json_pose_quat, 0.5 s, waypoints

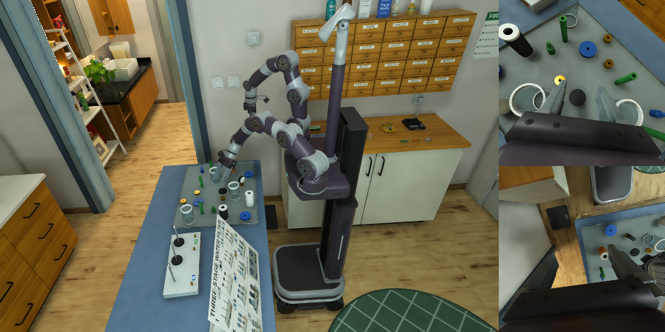R 300 -370 302, 0 0 -100, 0 100 0, 94. L 500 -100 111, 49 38 -78, 61 -79 0, 56. Base. Camera 313 1186 1111, 1 -81 -59, -100 3 -6
{"right": {"position": [0.300, -0.370, 0.302], "rotation": [0.002, 0.000, 1.000, 0.001], "gripper": 0.094}, "left": {"position": [0.500, -0.100, 0.111], "rotation": [0.108, -0.893, -0.305, -0.313], "gripper": 0.056}, "base": [0.000, 0.000, 0.000]}

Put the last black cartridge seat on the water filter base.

{"right": {"rotation": [0.001, 0.000, 1.000, 0.000]}, "left": {"position": [0.499, -0.099, 0.024]}, "base": [0.000, 0.000, 0.001]}
